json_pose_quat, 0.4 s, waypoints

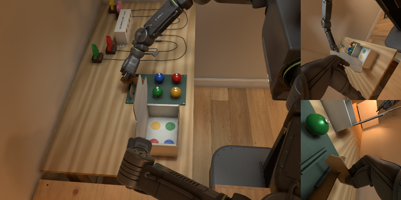R 643 -179 72, 51 4 -86, 7 99 9, 0, tips 13 32 105, 20 42 106, 5 44 105, -9 36 47, -18 35 43. L 491 300 259, 33 -6 -94, 16 99 0, 61, tips 13 11 103, 13 -89 104, 5 -37 63, -9 -34 56, -18 -33 50. Base. Camera 344 646 983, 15 -61 -78, -99 -12 -10
{"right": {"position": [0.643, -0.179, 0.072], "rotation": [0.264, 0.043, 0.963, 0.034], "gripper": 0.000, "thumb": [0.013, 0.032, 0.105], "index": [0.020, 0.042, 0.106], "middle": [0.005, 0.044, 0.105], "ring": [-0.009, 0.036, 0.047], "little": [-0.018, 0.035, 0.043]}, "left": {"position": [0.491, 0.300, 0.259], "rotation": [0.171, 0.080, 0.982, -0.015], "gripper": 0.061, "thumb": [0.013, 0.011, 0.103], "index": [0.013, -0.089, 0.104], "middle": [0.005, -0.037, 0.063], "ring": [-0.009, -0.034, 0.056], "little": [-0.018, -0.033, 0.050]}, "base": [0.000, 0.000, 0.000]}

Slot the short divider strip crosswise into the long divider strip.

{"right": {"position": [0.642, -0.178, 0.057], "thumb": [0.016, 0.045, 0.100], "index": [0.018, 0.035, 0.103], "middle": [0.005, 0.040, 0.103]}, "left": {"gripper": 0.060, "thumb": [0.013, 0.010, 0.103], "middle": [0.005, -0.037, 0.062], "ring": [-0.008, -0.033, 0.056], "little": [-0.017, -0.033, 0.050]}}
